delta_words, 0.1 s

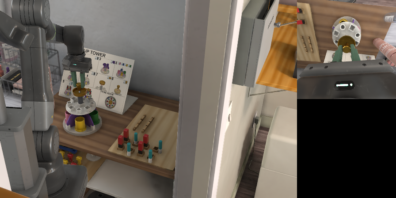R -281 917 1518, 0 100 0, -97 0 23, 23. Base. Camera 1126, 1 55 84, 100 -1 0

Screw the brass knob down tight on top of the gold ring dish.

R down 5 tipaway 0 close 10
